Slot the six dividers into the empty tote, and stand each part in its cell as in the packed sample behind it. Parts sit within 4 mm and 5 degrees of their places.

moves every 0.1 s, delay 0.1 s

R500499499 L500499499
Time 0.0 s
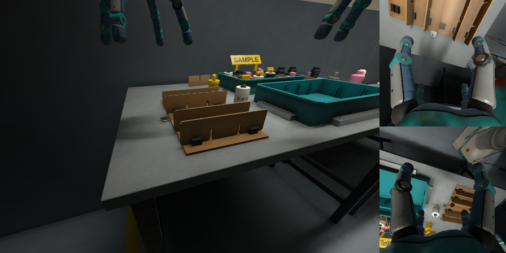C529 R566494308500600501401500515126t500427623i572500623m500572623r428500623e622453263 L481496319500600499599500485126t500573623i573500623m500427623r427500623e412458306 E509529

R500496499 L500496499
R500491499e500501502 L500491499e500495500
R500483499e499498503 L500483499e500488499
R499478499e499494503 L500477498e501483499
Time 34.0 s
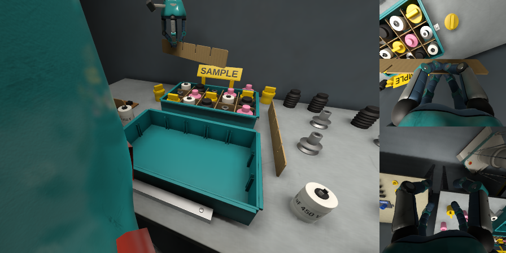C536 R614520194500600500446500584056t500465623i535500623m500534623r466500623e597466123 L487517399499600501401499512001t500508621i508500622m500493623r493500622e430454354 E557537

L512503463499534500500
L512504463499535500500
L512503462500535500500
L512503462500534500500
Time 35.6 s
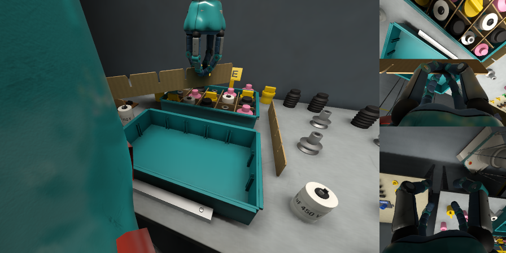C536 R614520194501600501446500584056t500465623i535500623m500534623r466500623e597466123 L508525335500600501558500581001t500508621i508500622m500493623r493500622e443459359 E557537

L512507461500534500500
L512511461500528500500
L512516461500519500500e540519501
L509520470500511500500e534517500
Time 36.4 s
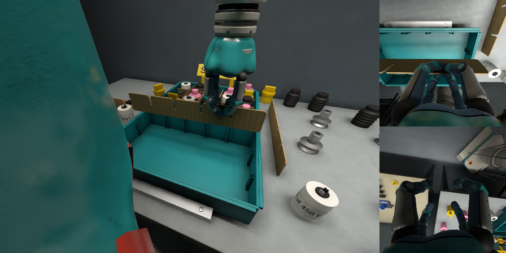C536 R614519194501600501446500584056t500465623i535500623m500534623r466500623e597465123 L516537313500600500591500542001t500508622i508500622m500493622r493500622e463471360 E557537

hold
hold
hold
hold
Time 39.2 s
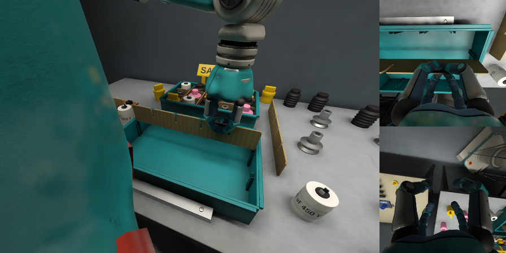C536 R614519194500600501446500584056t500465623i535500623m500534623r466500623e597465123 L516547311495600499591504541001t500508622i508500622m500493622r493500622e467478359 E557537

L499516499t501483488m502529476
L499518499t501483488m502529476
L499520500t501483488m502529476
L499517500t501483488m502529476
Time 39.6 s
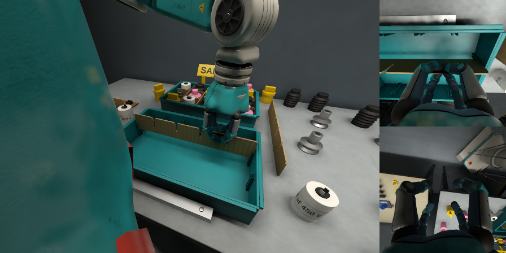C536 R614519194500600501446500584056t500465623i535500623m500534623r466500623e597465123 L516555311495600499591505541001t500508622i508500622m500493622r493500622e467483358 E557537

L499511499t501483488m502529476
L500504500t501483488m502529476
Lt501483488m502529476
Lt501483488m502529476
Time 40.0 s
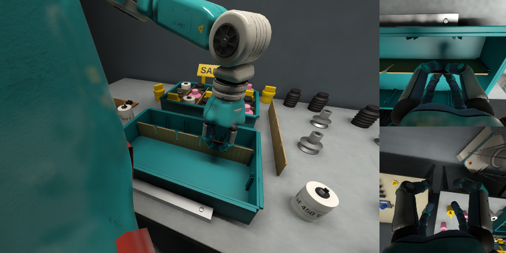C536 R614519194501600501446500584056t500465623i535500623m500534623r466500623e597466123 L516559311496600499591504541001t500508622i508500622m500493622r493500622e467485358 E557537

Lt501483488m502529476
Lt501483488m502529476
Lt501483488m502529476
Lt501483488m502529476
Lt501483488m502529476
Lt501483488m502529476
L499500500t500491495i484500490m501516490r515500491
Lt500501500i499500500m500501500r501500500
Lt500501500i501500500m500499500r499500500
Lt500502500i503500500m500498500r498500500
Lt500503499i503500499m500497499r497500499
Li503500500
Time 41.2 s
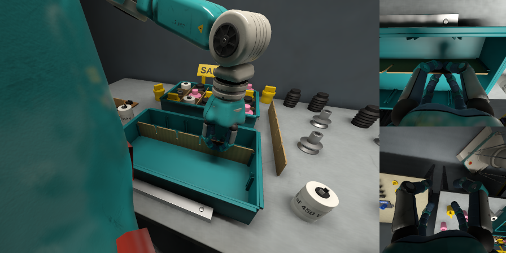C536 R614519194500600501446500584056t500465623i535500623m500534623r466500623e597465123 L516559311496600499591504541006t500510622i510500623m500491623r491500623e467485358 E557537

Lt500503500i503500500m500497500r497500500
hold
Lt500500501i502500500m500497500r497500500
Lt500500501r498500500
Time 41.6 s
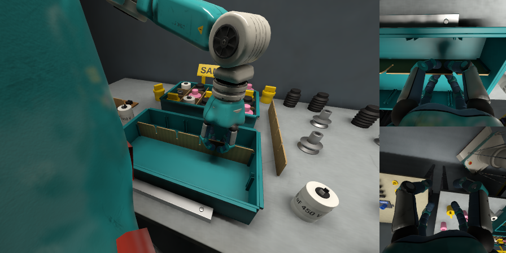C536 R614519194500600501446500584056t500465623i535500623m500534623r466500623e597465123 L516559311495600499591504541013t500513622i514500623m500487622r487500622e467485358 E557537

Lt500501501r498500501
Lm500498501
hold
Lt500501500i501500500r499500500
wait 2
R499499511500498500500t500502500i499500500m500499500r501500500 L500487499t500509500i509500500m500492500r492500500
R498498525500496500500t500510497i486500496m500486496r514500496 L500473501t500517500i517500500m500483500r483500500
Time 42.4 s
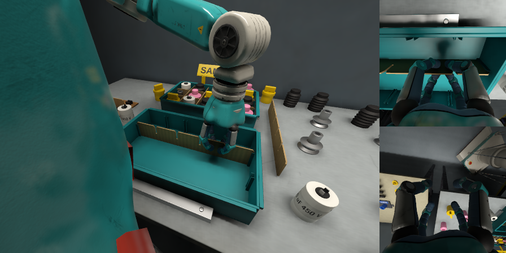C536 R614519196500600501445500583055t500466623i534500623m500534623r466500623e598466125 L516558311495600499591504541020t500517623i517500623m500483623r483500623e467484358 E557537

R498498540500490500500t500504500i497500500m500497500r503500500 L500461509t500518500i518500500m500482500r482500500e493471505
R499498551500484500500t500508498i489500497m500489497r511500497 L500454519500500499500
R498498558500480500500t500517494i478500491m500478491r522500491 L501452531
R497498561500478500500t500498501i502500502m500503502r497500502 L501456540501501499500
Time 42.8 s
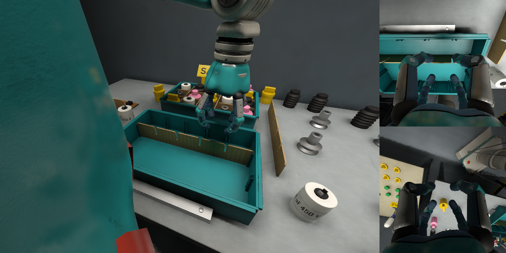C536 R614520216500600500428500570029t500478620i520500619m500520619r480500619e606473144 L516540319497600499591503541054t500534623i533500623m500467623r467500623e461471360 E557537

R497498562500477500500 L502459545
R497499562500478499500i514500505 L502463545500500498500
R497500560500479499500m500506501r494500501 L501469540
R497501557501479500500m500502500r498500500 L500477534501500499500
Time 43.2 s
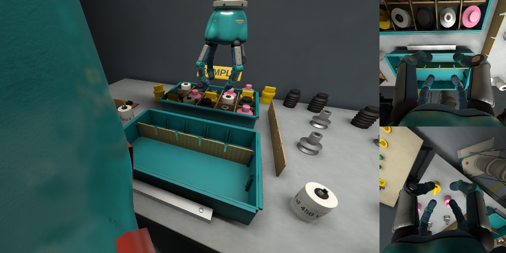C536 R613520243500600499409500543045t500471623i529500623m500529623r471500623e609475172 L517525337499600500591501541056t500535623i534500623m500466623r466500623e450461360 E557537

R497502549501482500500i501500500 L501486525
R498503541500486500500 L501494518
R499504529500492500500 L500499510
R499505519501496499500 L499501503
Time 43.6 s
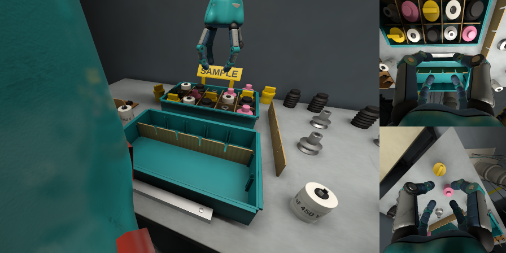C536 R612521260499600499403500523046t500470623i530500623m500529623r471500623e606475187 L518521346499600500591500541056t500535623i534500623m500466623r466500623e448459359 E557537

R499504510
R499502504
R499500501 L499499500
hold
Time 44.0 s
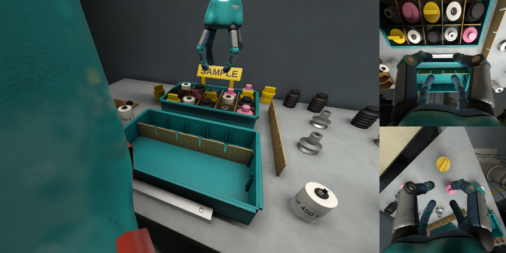C536 R612523265500600500402500521046t500470623i530500623m500529623r471500623e604476193 L518522346499600501591500541056t500535623i534500623m500466623r466500623e448460359 E557537

hold
hold
hold
B500500503
B500500512
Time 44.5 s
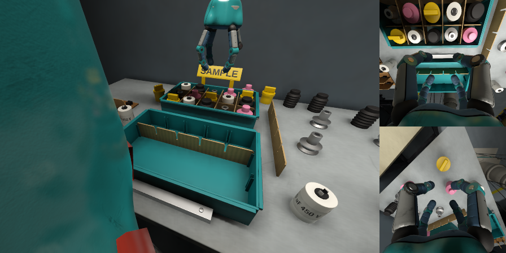C536 R612523264500600500402500521046t500470623i530500623m500529623r471500623e604476193 L518522346499600501591500541056t500535623i534500623m500466623r466500623e447460359 E557537

B500500525
R498498500 L498499499 B500501539
B500502549
R499499501 L499499500 B500504559
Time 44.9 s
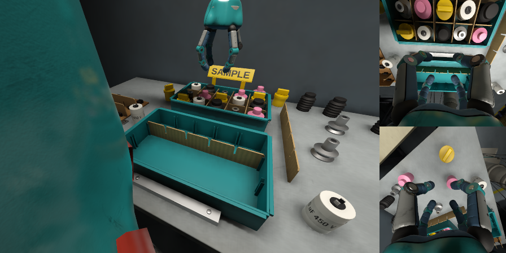C536 R612523265500600500402500521046t500470623i530500623m500529623r471500623e604476193 L518522346499600501591500541056t500535623i534500623m500466623r466500623e448460359 E557537

L499499501 B500505566
B500507572
R499498500 B500510573
B500512571
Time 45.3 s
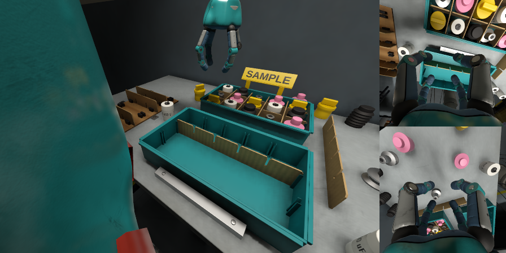C536 R612523265500600500402500521046t500470623i530500623m500529623r471500623e604476193 L517522346499600501591500541056t500535623i534500623m500466623r466500623e447460359 E557537

R500499501 B500515567
B498518561
B497520554
B497523549
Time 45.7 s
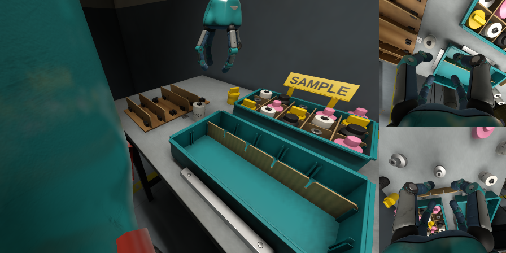C536 R612523265500600500402500521046t500470623i530500623m500529623r471500623e604476193 L517522346499600501591500541056t500535623i534500623m500466623r466500623e447460359 E557537

B497525543
B496527529
B496528518
R499498497 L500498498
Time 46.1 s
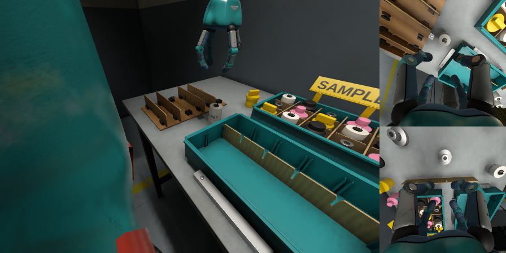C536 R612523265500600500402500521046t500470623i530500623m500529623r471500623e603476193 L517522346499600500591501541056t500535623i534500623m500466623r466500623e447460359 E557537

hold
hold
R501499499
R500499499
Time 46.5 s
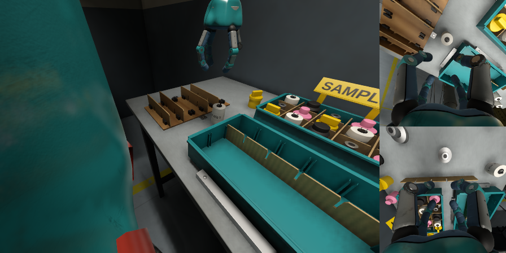C536 R612523265500600500402500521046t500470623i530500623m500529623r471500623e604476193 L518522346499600501591500541056t500535623i534500623m500466623r466500623e447460359 E557537

hold
L498498499
hold
hold
